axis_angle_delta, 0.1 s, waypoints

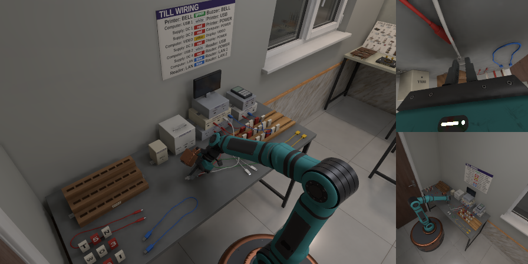R 505 237 839, -2 67 -74, -100 -4 0, 16. Camera -261 519 1807, 71 -29 -64, -38 -93 0

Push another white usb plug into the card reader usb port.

position: 0.5 -1.3 8.0; rotation: 0.60 -0.77 -0.24 0.6; gripper: 0.0
